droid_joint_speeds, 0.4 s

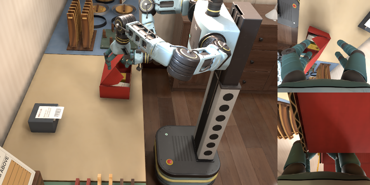R joints 85 19 -137 117 -16 -109 41, 489 -96 939, 100 -4 -1, 4 100 -2, 0, tips 18 -13 129, 19 0 129, -19 0 128, -19 -12 130. L joints 116 50 -102 105 105 -82 -105, 490 173 1083, 16 -14 -98, 92 37 10, 66, tips 19 41 131, 19 -41 131, -19 -41 131, -19 41 131. Torso joints 702. Base. Camera 444 1194 1803, -5 -75 -66, -100 1 5

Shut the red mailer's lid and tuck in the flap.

[0.00, 0.00, 0.00, 0.01, 0.00, -0.01, 0.00, 1.00, 0.000, 0.000, 0.000, 0.000, 0.000, 0.000, 0.000, 0.000, 0.000, 0.000, 0.000, 0.000, -0.15, -1.09, 0.03, -1.23, 0.21, -0.45, -0.82, 0.40, 0.000, 0.000, 0.000, 0.000, 0.000, 0.000, 0.000, 0.000, 0.000, 0.000, 0.000, 0.000, -0.001, 0.000, 0.000, 0.000]
